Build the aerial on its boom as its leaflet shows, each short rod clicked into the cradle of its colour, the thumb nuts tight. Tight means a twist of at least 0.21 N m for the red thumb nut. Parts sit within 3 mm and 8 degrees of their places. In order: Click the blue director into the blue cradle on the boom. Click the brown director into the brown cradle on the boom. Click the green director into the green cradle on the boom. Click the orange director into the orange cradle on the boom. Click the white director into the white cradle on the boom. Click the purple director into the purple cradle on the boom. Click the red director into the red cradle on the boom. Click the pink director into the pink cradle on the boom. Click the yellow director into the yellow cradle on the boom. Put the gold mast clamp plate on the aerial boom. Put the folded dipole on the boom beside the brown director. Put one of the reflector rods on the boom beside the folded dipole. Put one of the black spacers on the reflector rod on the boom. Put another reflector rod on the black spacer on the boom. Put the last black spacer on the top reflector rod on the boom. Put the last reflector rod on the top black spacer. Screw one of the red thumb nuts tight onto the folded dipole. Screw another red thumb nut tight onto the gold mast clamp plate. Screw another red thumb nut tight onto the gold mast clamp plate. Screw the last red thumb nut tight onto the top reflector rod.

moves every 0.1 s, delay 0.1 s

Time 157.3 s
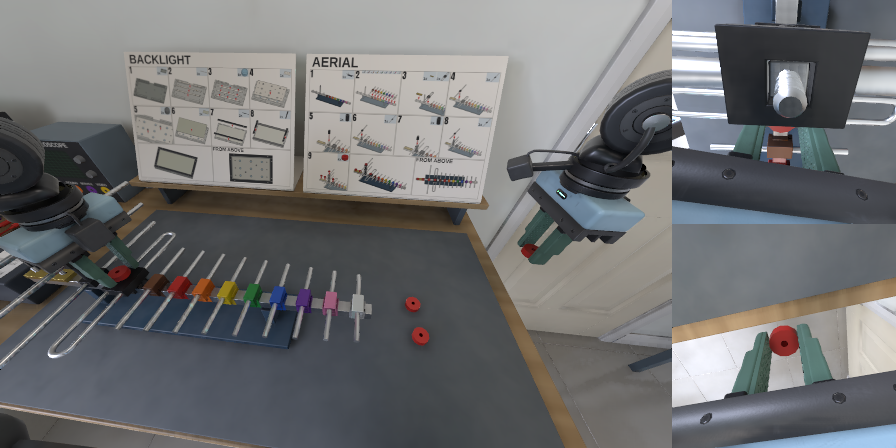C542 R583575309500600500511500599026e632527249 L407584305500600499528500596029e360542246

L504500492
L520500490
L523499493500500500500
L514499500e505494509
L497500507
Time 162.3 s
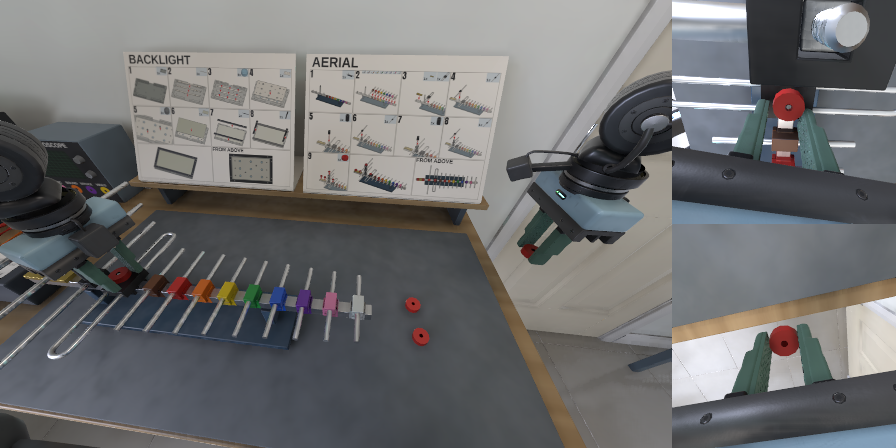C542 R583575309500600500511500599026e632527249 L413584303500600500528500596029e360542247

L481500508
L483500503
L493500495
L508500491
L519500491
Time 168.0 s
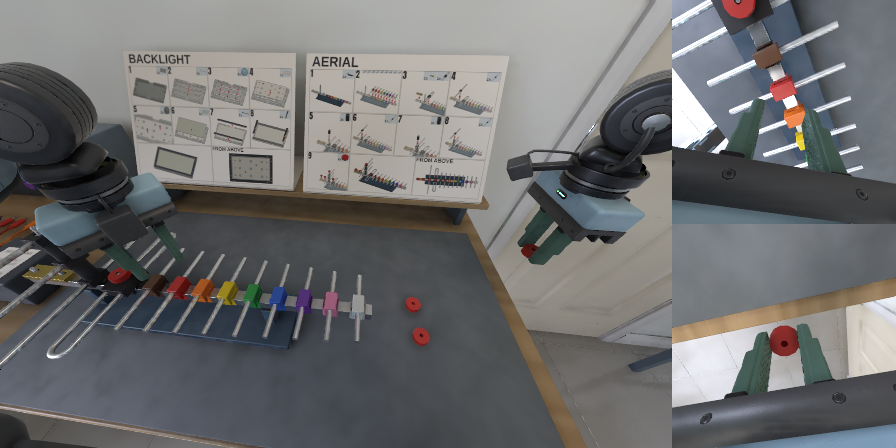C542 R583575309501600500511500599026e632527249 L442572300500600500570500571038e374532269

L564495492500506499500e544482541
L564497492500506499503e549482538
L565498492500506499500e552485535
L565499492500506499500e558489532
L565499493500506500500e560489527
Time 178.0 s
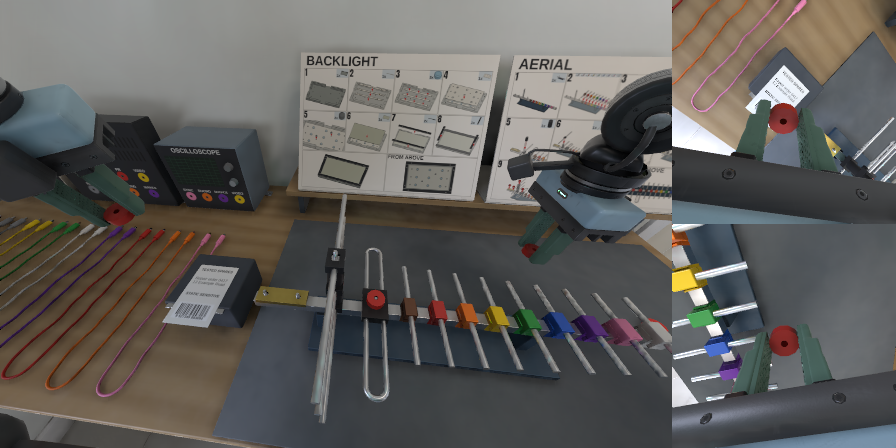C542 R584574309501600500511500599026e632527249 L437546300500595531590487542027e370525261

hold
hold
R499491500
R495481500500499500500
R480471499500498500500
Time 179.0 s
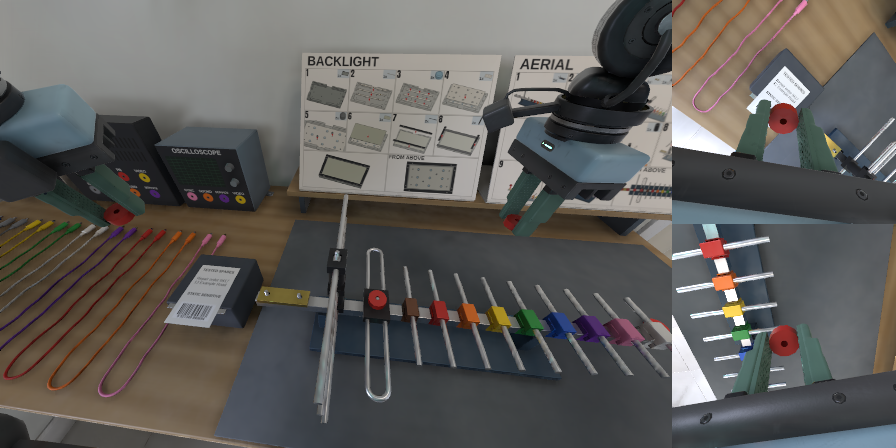C542 R564556308501600500503500600026e621516258 L437547300499595531590487542027e370525261

R439490496500494500500
R438493496500494501500
R438497496500494501500e455488521
R439499496500494501500e452489518
R439500496500494500500e450492516
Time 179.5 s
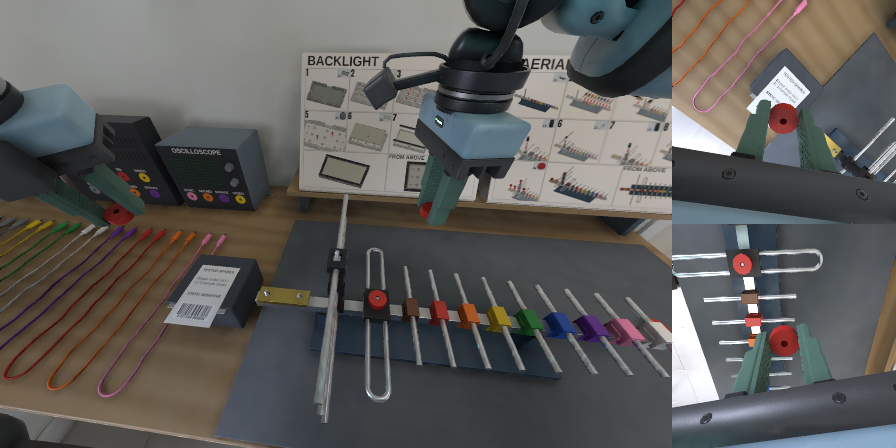C542 R530550305501600500492500600026e598507271 L437546300499595531590487542027e370525261

R438501496500494500500e448496515
R439505496500494501500e448499512
R442514496500493501500
R454530497500493501500
R468545498500493501500
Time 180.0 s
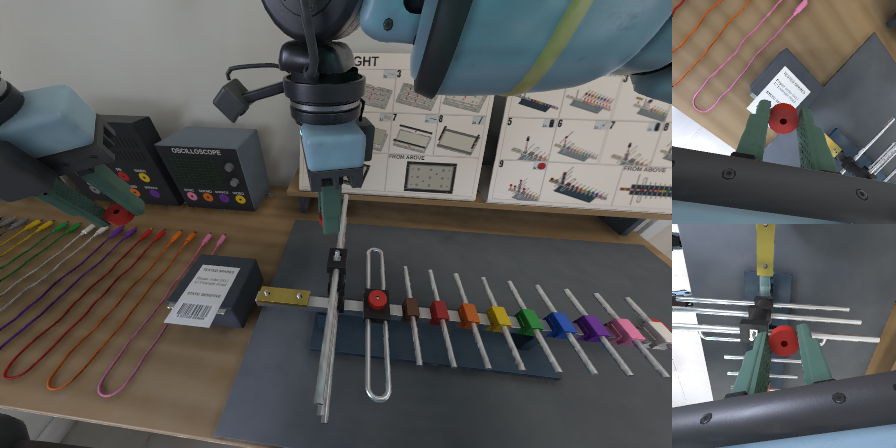C542 R494555303501600500478500598026e566508280 L437546300499595531590487542027e370525261

R484554500500494501500
R495554500500495500500
R500541500500497500500e500517507
R501526500501498500500e502508503
R501512500
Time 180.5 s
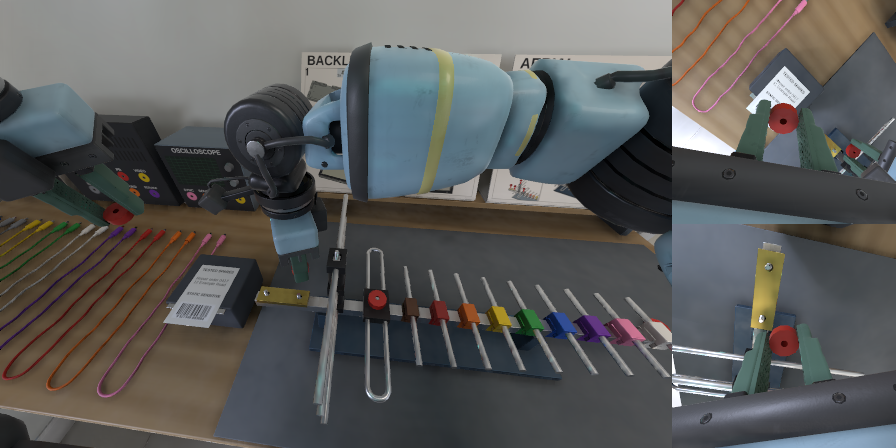C542 R488579302501600500470501595026e563518284 L437546300499595531590487542027e370525261

hold
hold
hold
R499500492
R499500485
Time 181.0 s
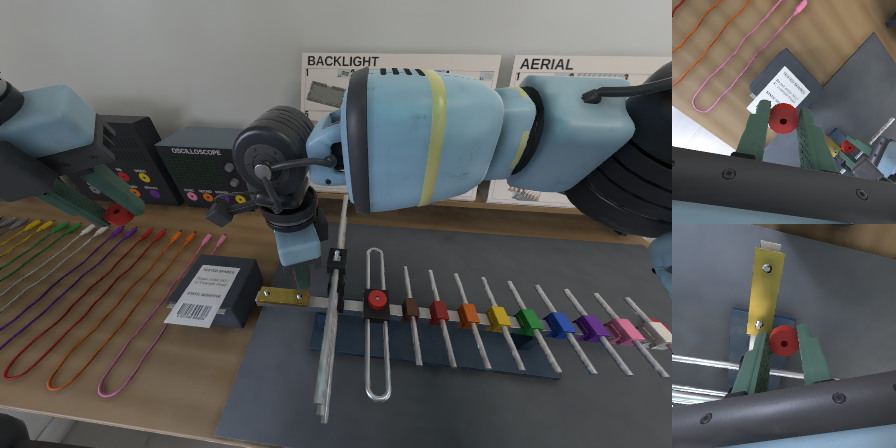C542 R488582302500600500469500595026e563519284 L437546300499595531590487542027e370525261

R499502484
R499504488499501501500
R499505494499505501500
R499504498500510500500
R499503500500512499500
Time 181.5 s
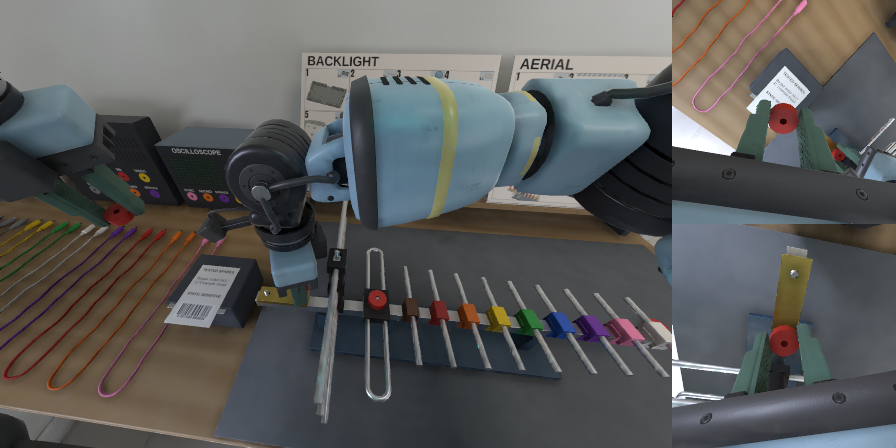C542 R487583296500600500474500597026e564519284 L437546300499595531590487542027e370525261

R499504500500513500500
R500505500500513500500
R500507500499512500500
R500508500499512500500
R500508500500512500500
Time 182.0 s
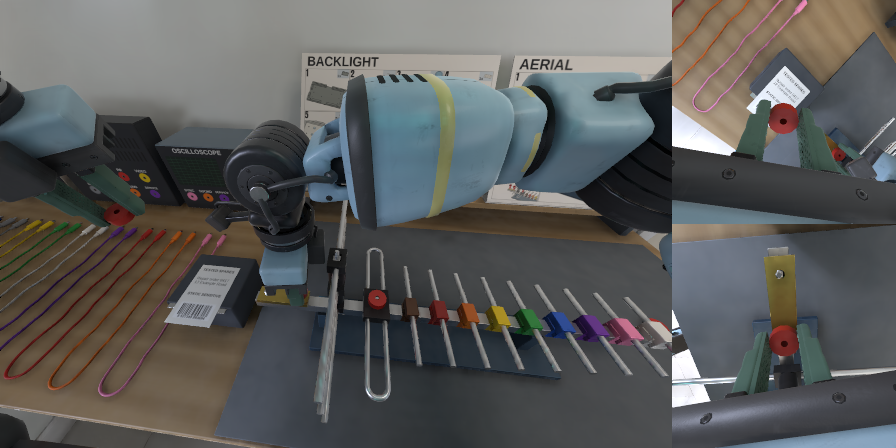C542 R487584296500600500500500600026e563517284 L437546300499595531590487542027e370525261

R500509501500508499500
hold
hold
R500500500
hold
hold
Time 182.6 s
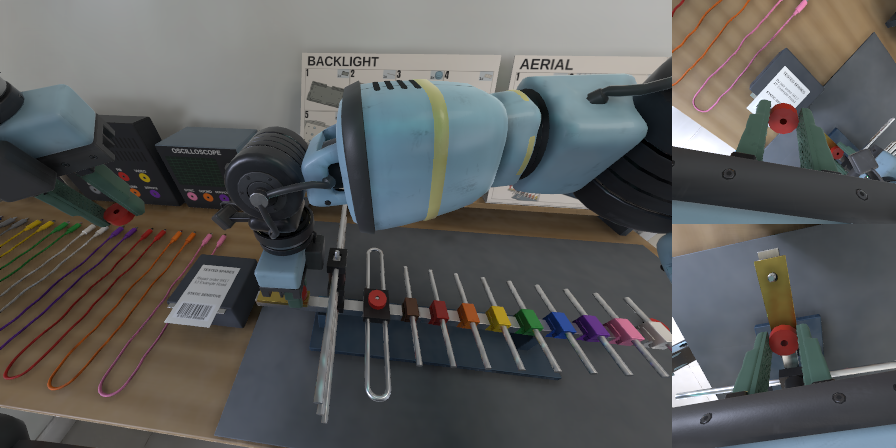C542 R487585296500600500507500600026e563518284 L437546300499595531590487542027e370525261

hold
R500500500500500500510
R500500500500500500503
hold
R501501500500500493500
R502503500499500485500
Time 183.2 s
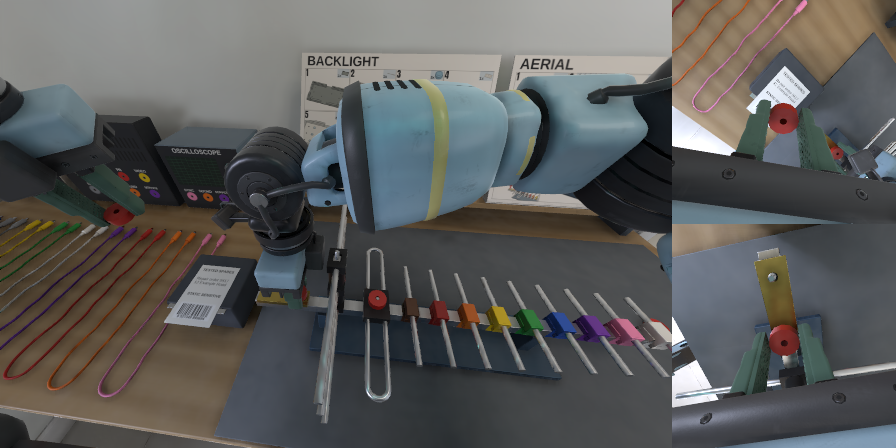C542 R487585296502600500507500600029e561517284 L437546300499595531590487542027e370525261

R496503502499500487500
R489501505
R490500500
R496500495
R509500494
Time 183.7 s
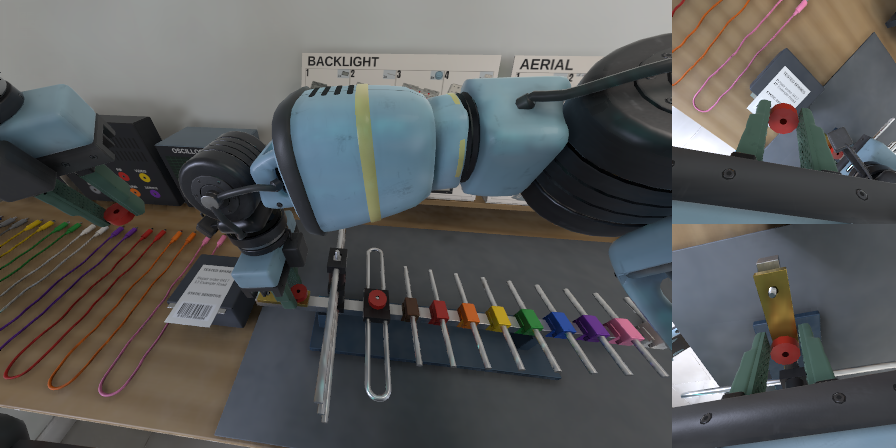C542 R485586296516599499507500600029e551518283 L437546300499595531590487542027e370525261

R523500494
R522500499
R511500504
R492500507
R476501505
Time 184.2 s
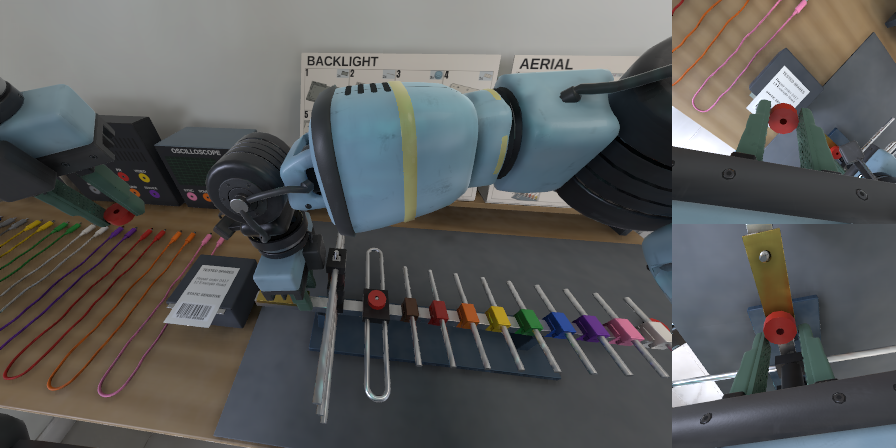C542 R491586296515599499507500600029e558517284 L437546300499595531590487542027e370525261

R477500501
R490500495
R509500494
R524500495
R522500499e520495500
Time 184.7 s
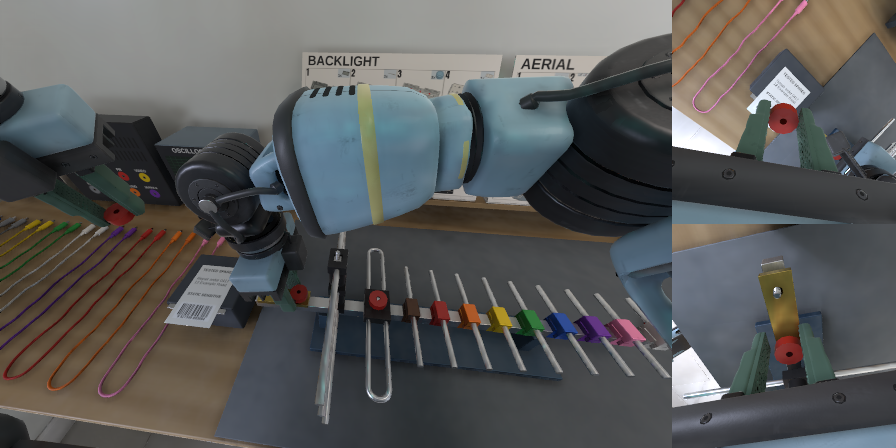C542 R486586295516599499507500600030e553517283 L437547300500595531590487542027e371525261

R510500504
R491500506
R476500505
R478500501
R490500496
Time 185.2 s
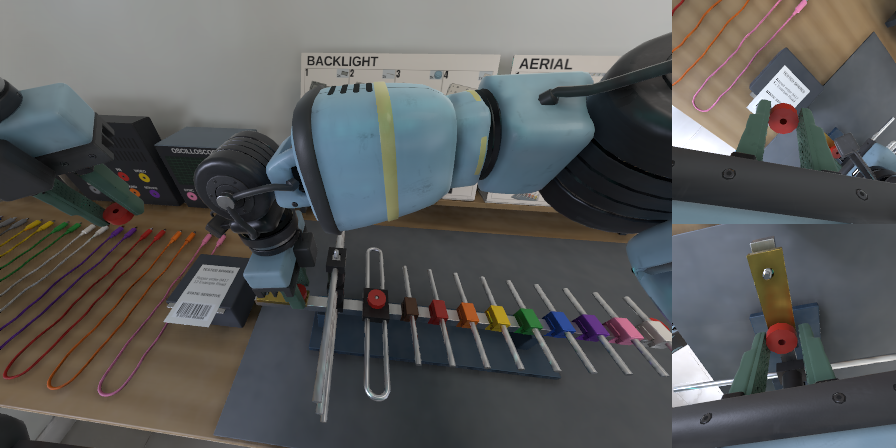C542 R487586296516599498507500600030e553517283 L437546300499595531590487542027e370525262

R509500493
R524500495
R523500499
R510500504
R491500507
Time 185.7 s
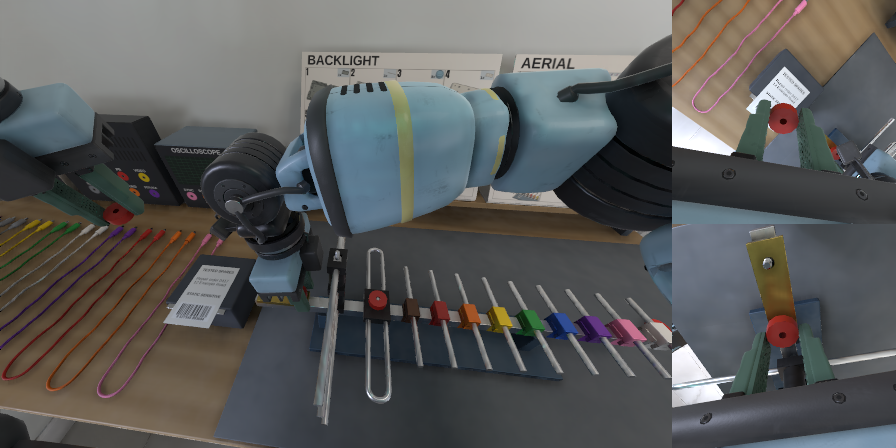C542 R491586296515599499507500600029e558517283 L437546300499595531590487542027e370525261

R476500505
R478500501
R490500496
R509500493
R524499495e523492500
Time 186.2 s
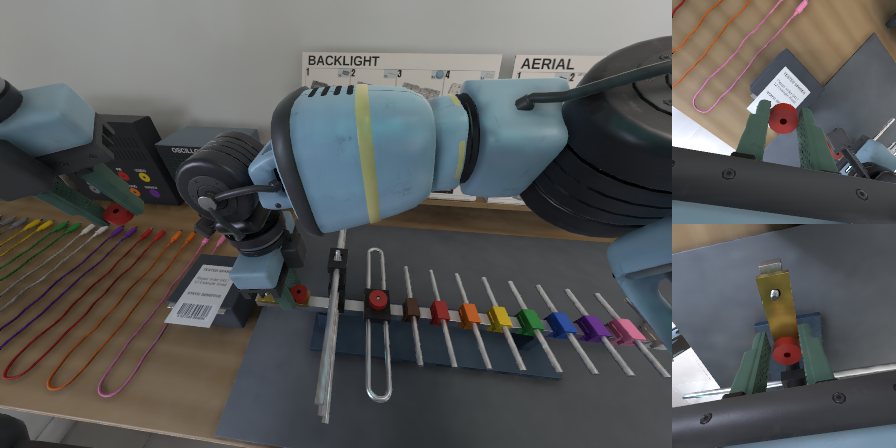C542 R485586295516599499507500600029e551518283 L437546300499595531590487542027e371525261

R522500499
R510500504
R491500507
R476500505
R478500501
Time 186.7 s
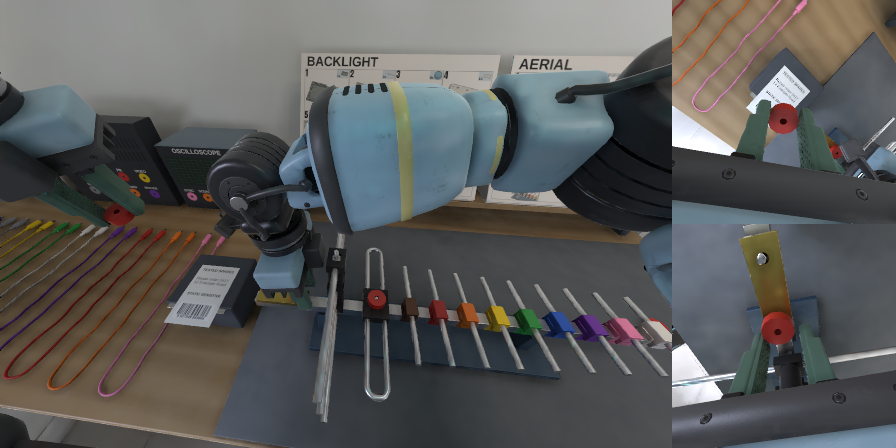C542 R488586296516599498507500600030e553518284 L437546300499595531590487542027e370525262

R490500496
R509500493
R524499495
R523500499
R510500504
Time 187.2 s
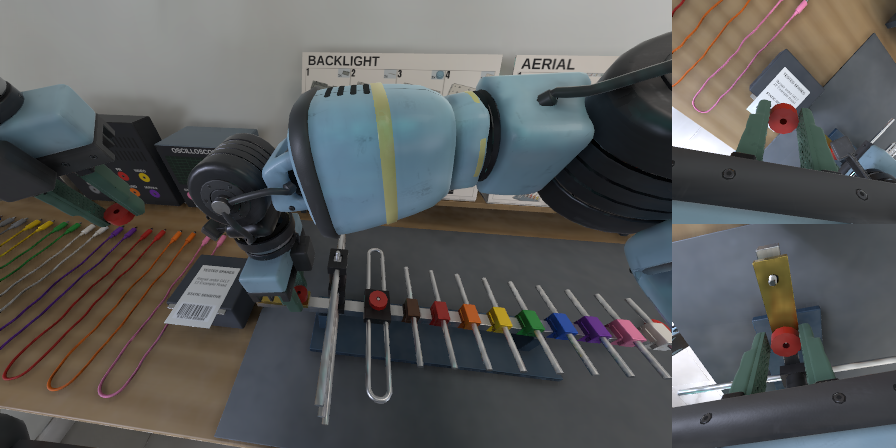C542 R490586295515599499507500600029e558517283 L437547300500595531590487542027e370525261

R491500507
R476500505
R478500501
R489500496
R498500494
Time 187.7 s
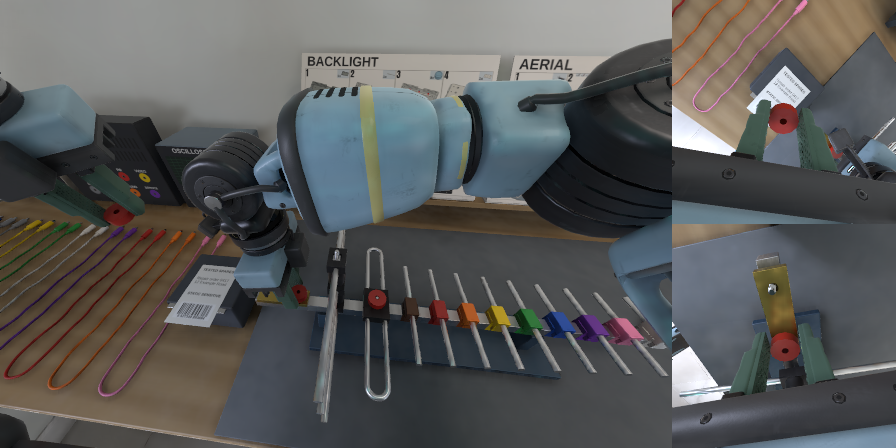C542 R485586296516599499507500600029e551518283 L437547300499595531590487542027e370525261

R500499496
hold
hold
R514499496e512495500
R526499496e524492500
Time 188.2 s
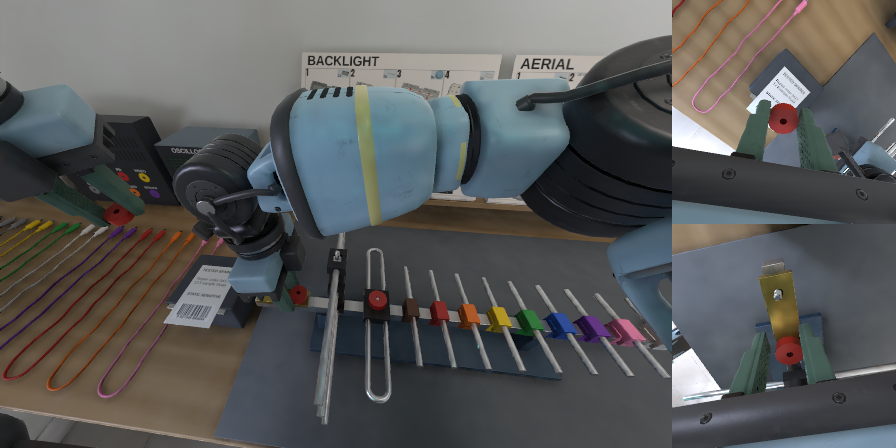C542 R485586295515599500507499600030e551518283 L437547300499595531590487542027e370525261

R522499500
R507500505
R487500506
R475501504
R481500500
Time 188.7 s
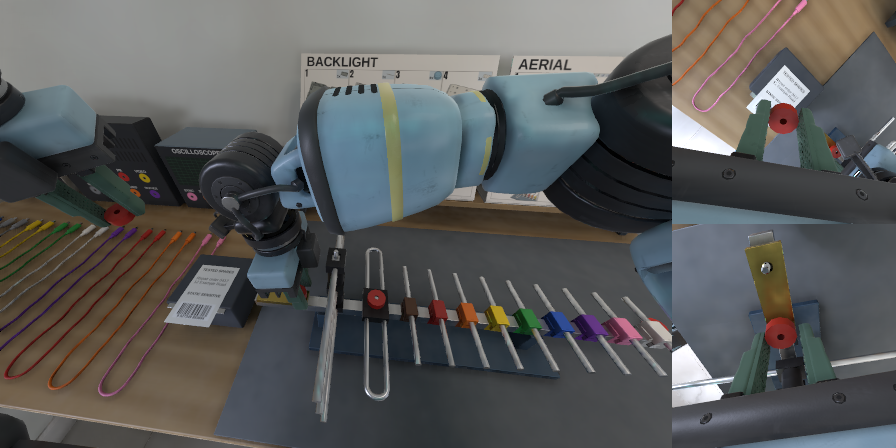C542 R486586296516599498507500600030e553518283 L437547300499595531590487542027e370525261

R496500495
R512500493
R521500496
R517500500
R506500505
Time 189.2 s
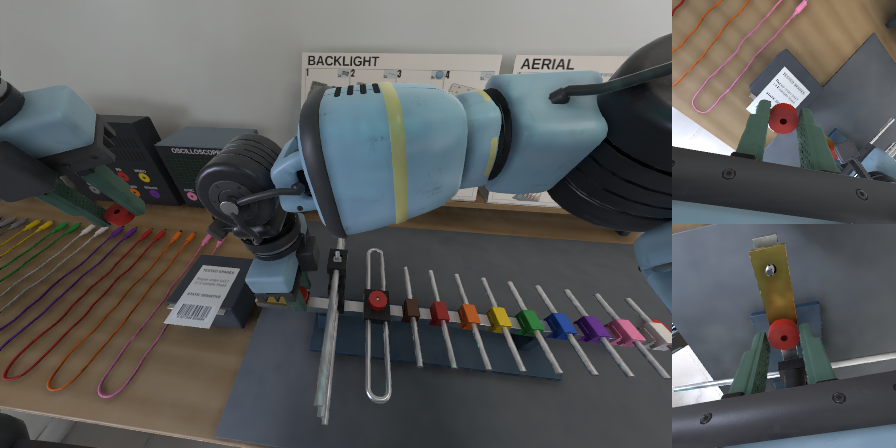C542 R490586295515599499507500600029e556517283 L437547300499595531590487542027e370525261

R490500506
R479500504
R483500499
R495500495
R511500493
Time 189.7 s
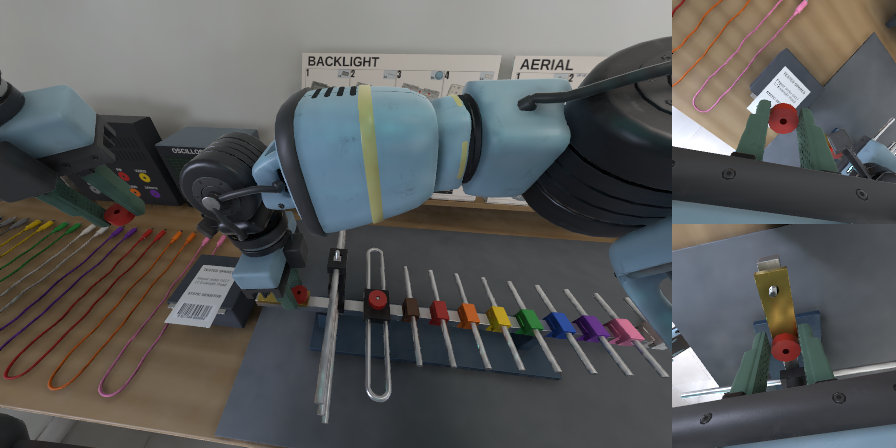C542 R485586296516599499507500600029e552518283 L437547300499595531590487542027e370525261

R521500496
R517500500
R506500505
R490500506
R479500504
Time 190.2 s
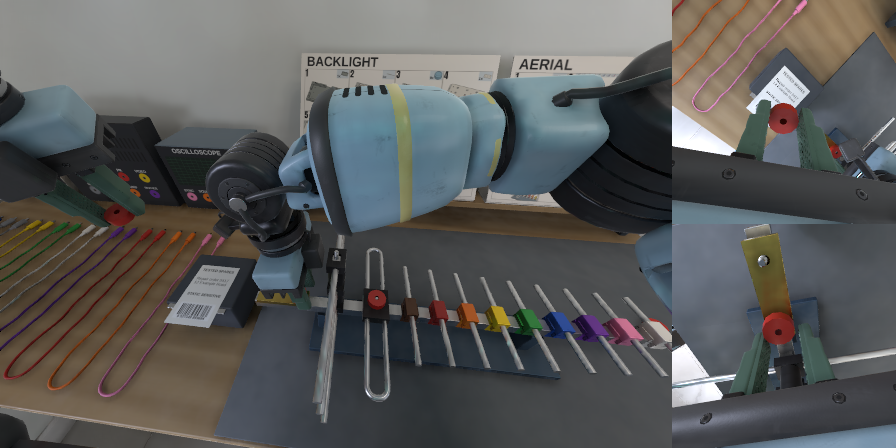C542 R489586296516599498507500600030e555518284 L437546300499595531590487542027e370525261

R483500500e483498497
R494500495
R510500494
R520500495
R517500500
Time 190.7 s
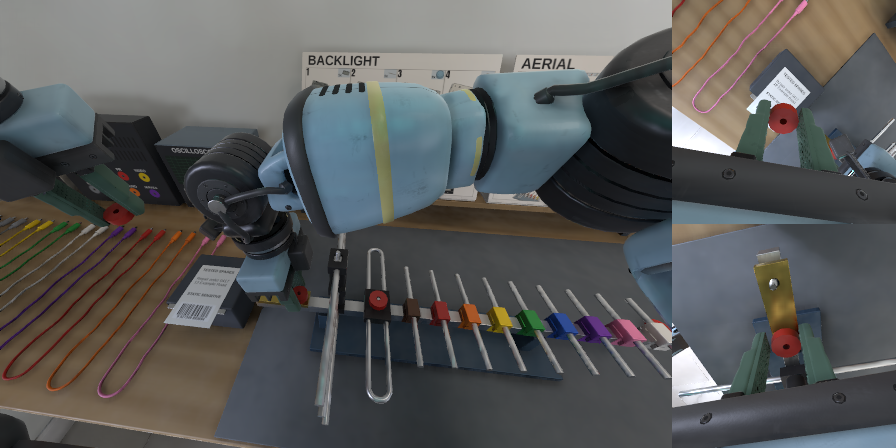C542 R489586295515599500507499600030e556516283 L437546300500595531590487542027e370525261

R507500505
R491500506
R479500504
R482500500
R492500495500499500503
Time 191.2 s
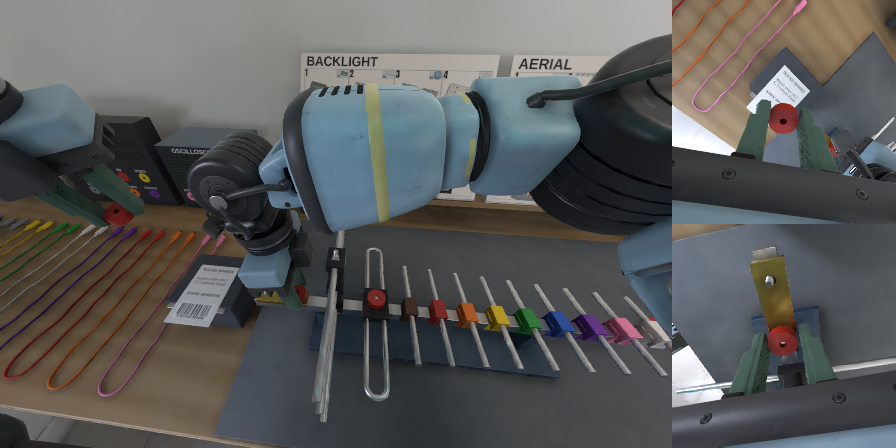C542 R486586296516599499507500600029e553518283 L437546300499595531590487542027e370525261

R504500496500493500500
R510499501501487501500
R508499503500485501500
R503500501500485500467
R500500500500491499500
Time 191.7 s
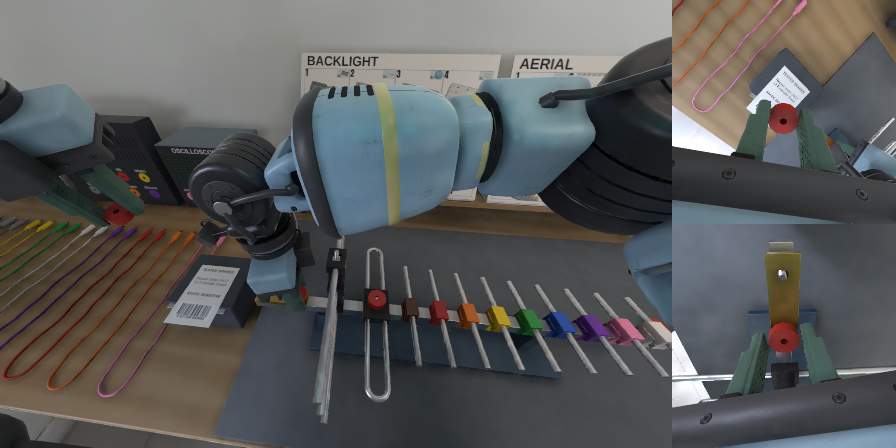C542 R488586296515599502488500599031e555518283 L437546300499595531590487542027e370525261

hold
hold
R500500500500501500500
R500500499500507500500
R500500499500514500500
R500500500500518500500
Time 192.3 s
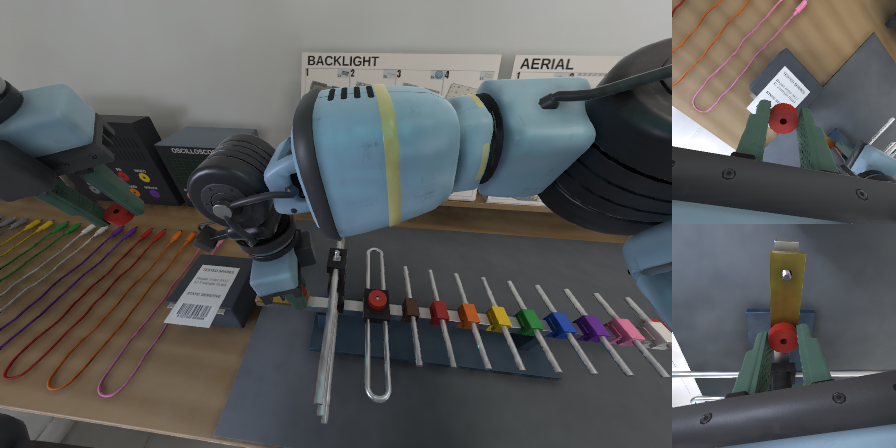C542 R488586296516599502487500599026e555518283 L437546300499595531590487542027e370525261

R500500500500519500500
R500500500500519500500e499495498
R500500500500518500500
R500500500500494500500
hold
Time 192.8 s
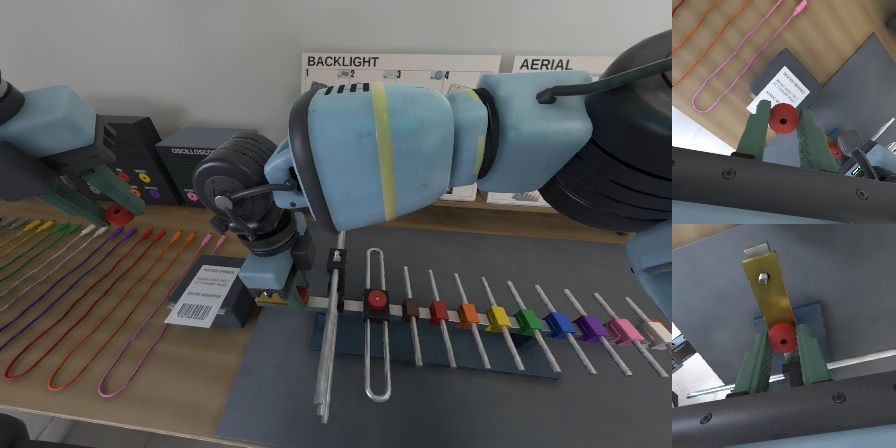C542 R488586296516599497519500598025e554517283 L437547300499595531590487542027e370525261

hold
hold
hold
R500500500500499500513
hold
hold
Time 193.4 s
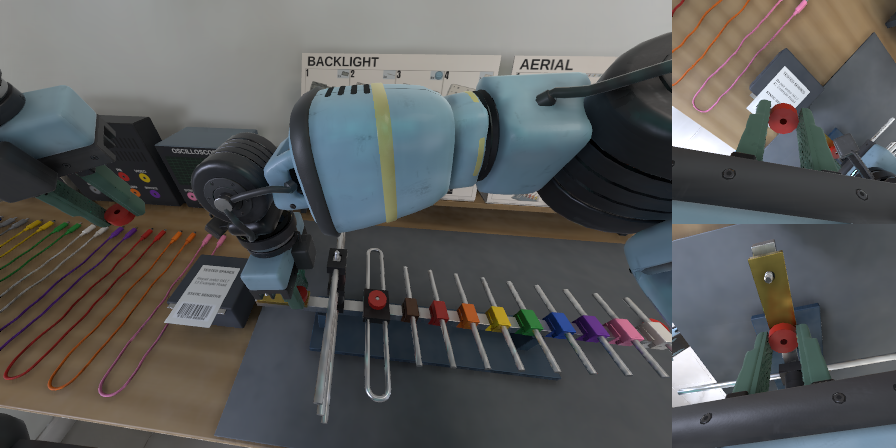C542 R488586296516599499509500600030e554517283 L437547300499595531590487542027e370525261

hold
R499496500
R498487501
R498474505500502500500 L501497499
R498460514501506500500 L502491496
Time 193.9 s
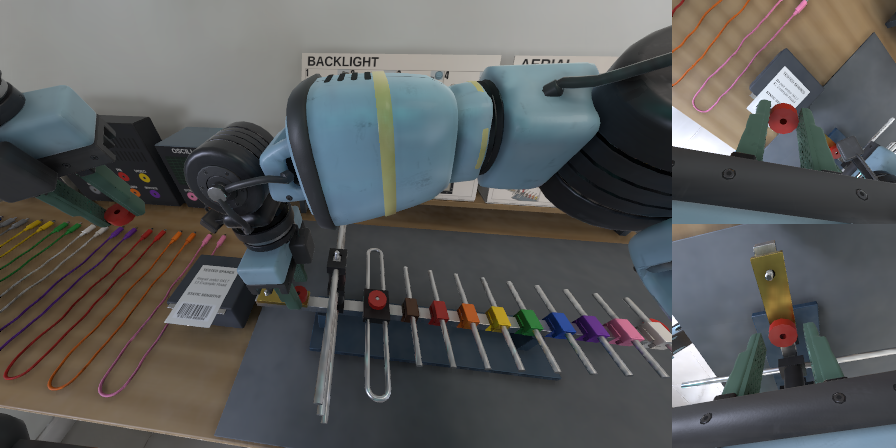C542 R487582296516599499508500600038e554516283 L437547300499595531590487542027e370525261

R501450522502510501500 L508494494498500500500
R507447525502513501500 L519509494495500500500
R520452524502515501500 L533524495493500500500
R537463519502516502500 L545532495491500500500
R553474513503517502500 L552536494489500499500e536496536
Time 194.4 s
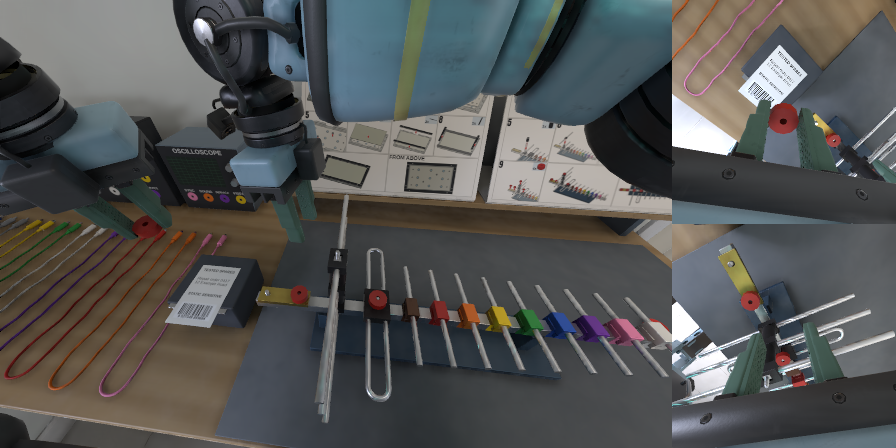C542 R493556308514599499531497595038e556507279 L448551298499597523590490543027e376523267

R561485507503516501500 L553539494488500499500e537500535
R562493502502514501500 L547542493489501499500e536508533
R562498500501513501500 L539547494490501499500e532516529
R562500499501513501503 L528544496492500499500e524518521
R562501499501513500500 L515534497495500500500
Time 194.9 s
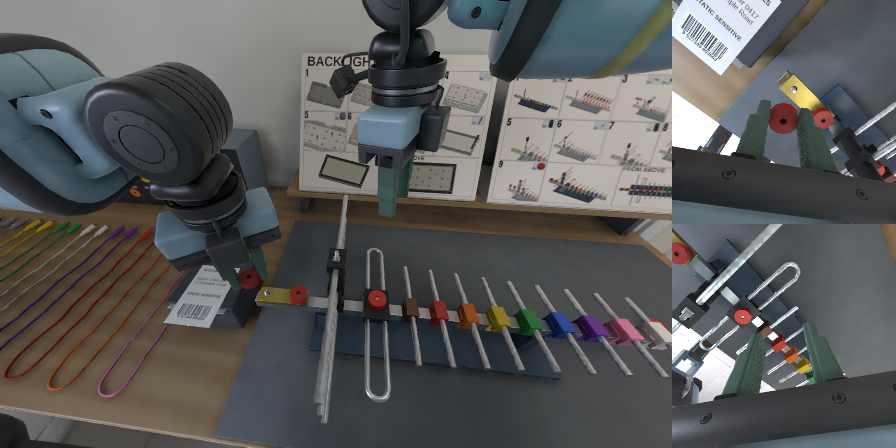C542 R530550310510600499558495581041e591503271 L474576294500600502590500544027e397527288

R562499499501513500500e548503477 L506519499
R562499498501513501500e546504474 L501508500
R562500498501513501500e544508473
R563501499501513501500e540511473
R563500500501513501500e536512472
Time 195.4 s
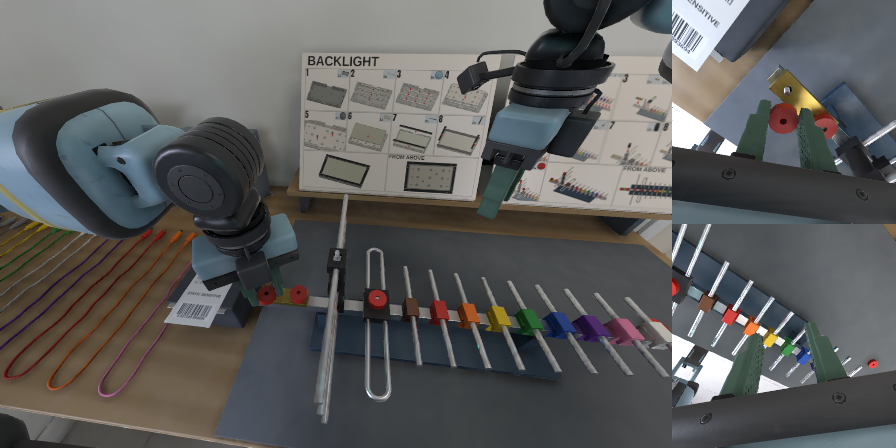C542 R560550310508600499575494566041e611506261 L475582294500600500590500544027e398530290

R563500499501514501500e532513473
R562501498501514500500e529514474
R562504498501513500500e526515474
R561510496501513501500e524518475
R558518494501514501500e523521474
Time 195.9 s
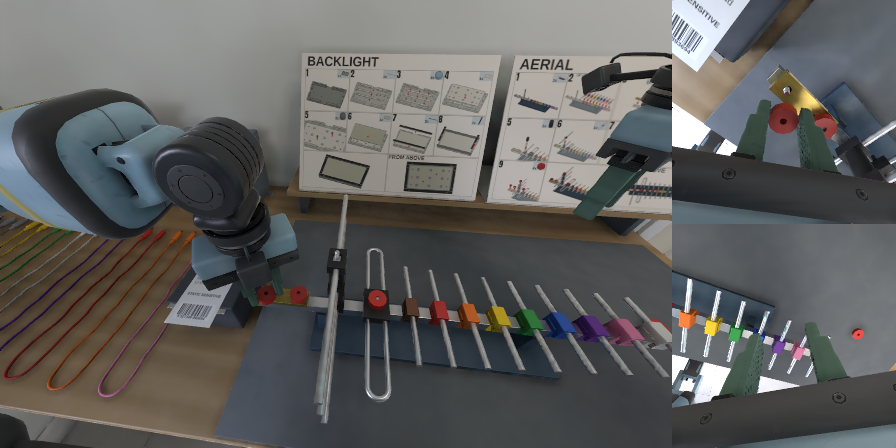C542 R599552308505600500591495542041e632516242 L475582294500600500590500544027e398530290

R555526491501515501500e521523475
R552532489500514501500e520526474
R548537487500514501500e518526473
R544542486501514501500e515524473
R541544485501513501500e513528475
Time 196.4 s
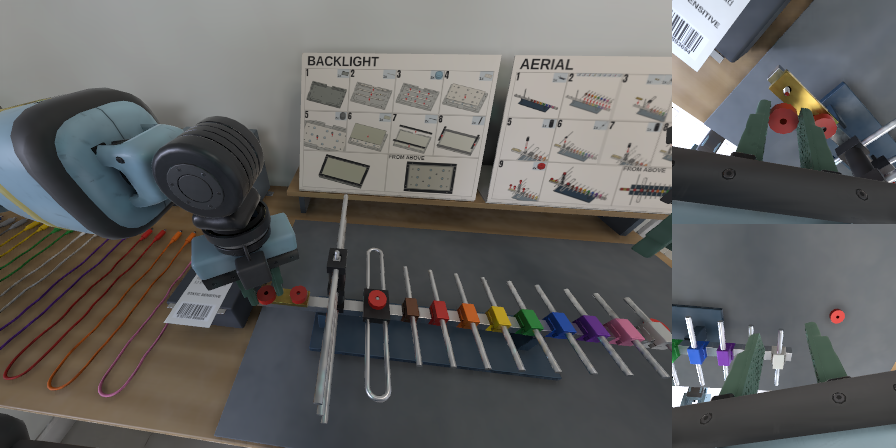C542 R624568303503600499598498519041e641527231 L475582294500600500590500544027e398530290

R541544485500513501500e511529475
R540544485500513501500
R537543486500512501500
R531538488500510500500
R518528493501506500500
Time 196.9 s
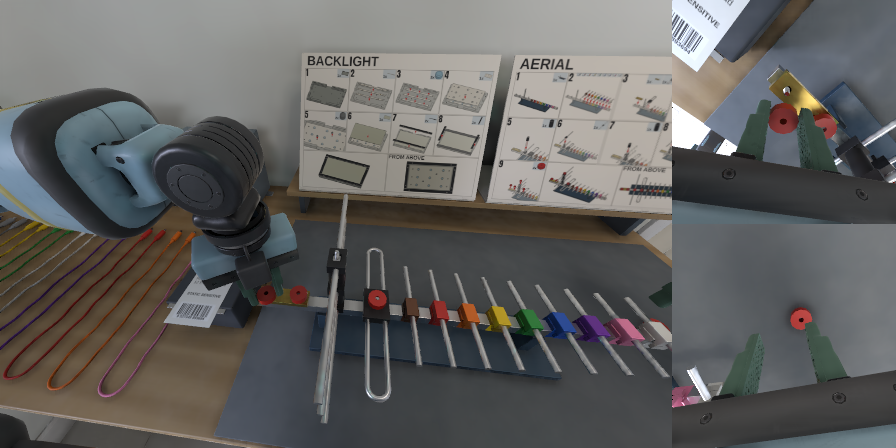C542 R645592295500600499600500495041e646540218 L475582294500600500590500544027e398530290

R508517497501503500500 L500500500
R502507499
hold
hold
R500508499 L498500505
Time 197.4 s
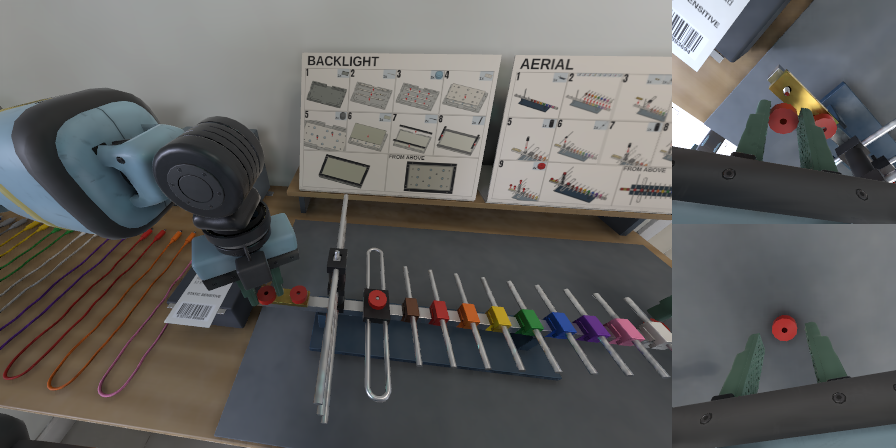C542 R649599293500600500600500491041e647542216 L475582294500600500590500544027e399530290

R499516498 L495500510
R499519498 L495502511
R500517500 L496504508500501499500
R500512500 L498505504500505499500
R500505500500500500460 L500504501500510500500
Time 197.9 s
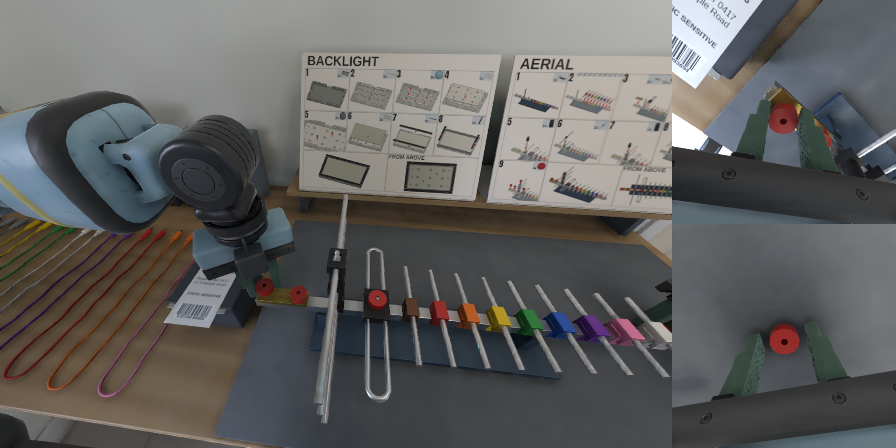C542 R649607293500600500600500491041e647544215 L473583298500600500591500542027e397531289

L501503500500512500500
L501503501500513500500
L501504501500513500500
L501505501500512500500
L501503500500512500500
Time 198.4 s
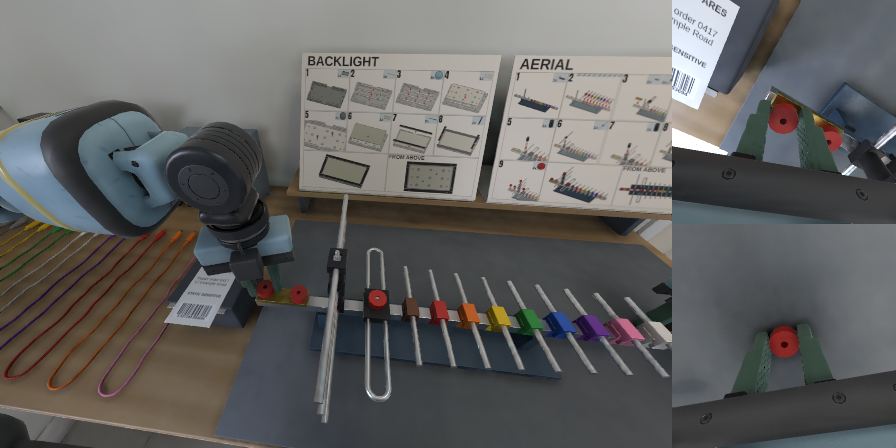C542 R649608293500600500600500491027e647544216 L473585298500600499598500518027e397534290

R500497500 L502501501501512499500
R500492500
R500486500 L501501501501502499500
R500484500
R500484500
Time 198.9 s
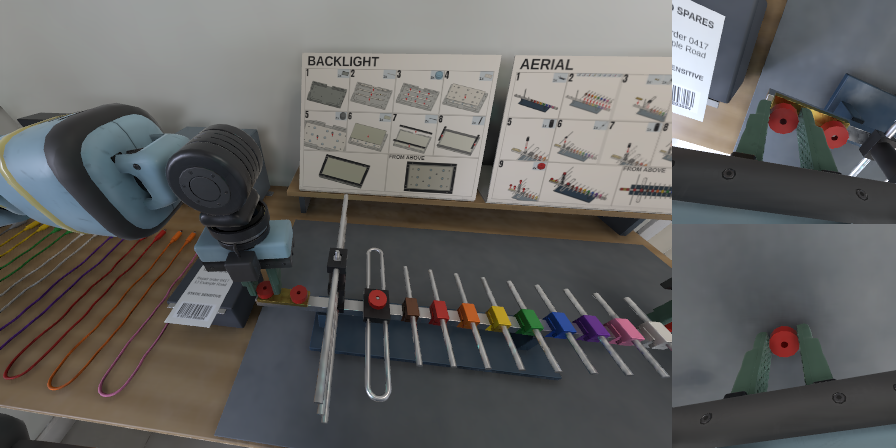C542 R649602293500600500600500491027e647544215 L473585298500600500600500507027e397534290

R500490501
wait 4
L500500500500500500500
hold
hold
hold
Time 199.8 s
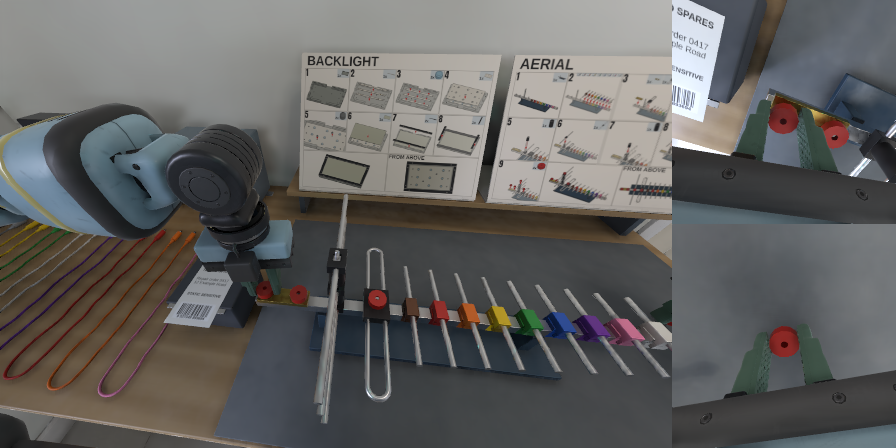C542 R649600293500600500600500491027e647543215 L473585298500600500600500507027e397534290

L500500500500500500510
hold
L500500501
L502501504
L504503508
L500502506500500500492
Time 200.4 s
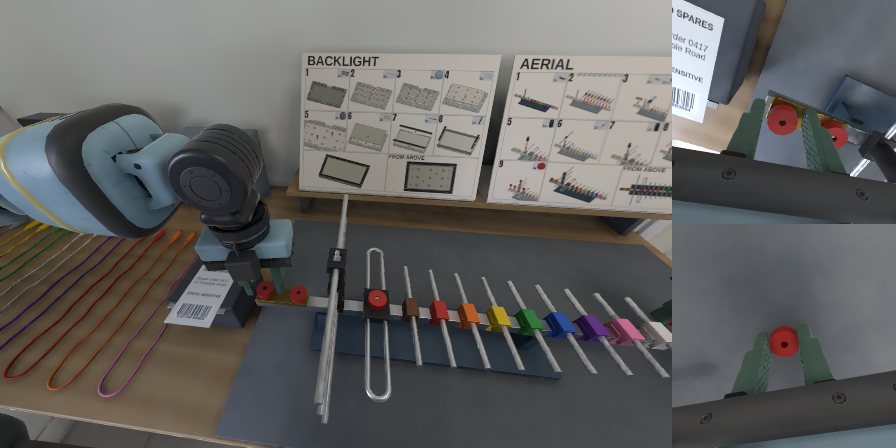C542 R649600293500600500600500491027e647543215 L474585299500600500600500507037e398535290

L494501501
L493500489
L498500476
L503500478
R500499499 L507500491
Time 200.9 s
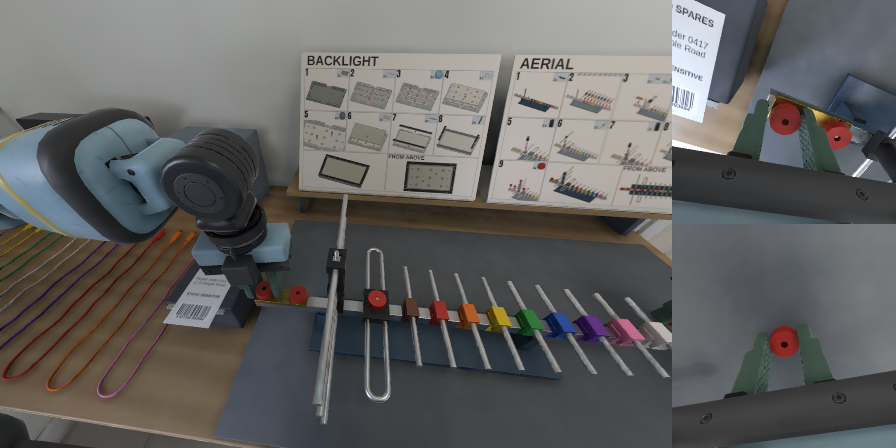C542 R649600293500600500600500491027e646543215 L473586294500600500600500507029e396535289

L506500510
L502500524
L498500522e497500499
L494500509e493498495
L495500491
